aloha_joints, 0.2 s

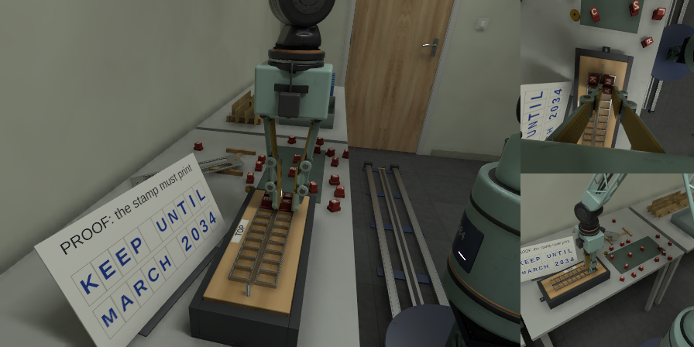R joints -22 26 126 1 29 111, 571 225 104, 0 1 -100, -100 0 0, 24. Torso joints 37. Base. Camera 511 770 413, 18 -88 -43, -98 -22 3
[-0.390, 0.445, 2.194, 0.015, 0.502, 1.943, 0.14, 0.037, 0.000, 0.000, 0.000]

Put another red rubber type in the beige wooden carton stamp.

[-0.386, 0.425, 2.183, 0.015, 0.533, 1.932, 0.14, 0.038, 0.000, 0.000, 0.000]
